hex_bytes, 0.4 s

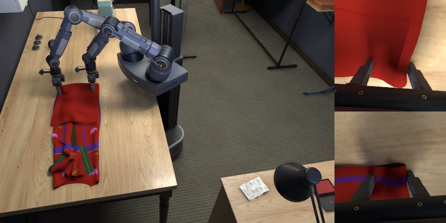R -679 1165 1331, -2 100 -7, -18 7 98, 60. L -464 1163 1372, -2 99 -12, -18 12 98, 64. Base. Camera 1980, 3 71 70, 100 -4 0

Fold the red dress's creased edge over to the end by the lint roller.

8067E480480E8007FE75B8047D680A8307FF7EF7C5800800800
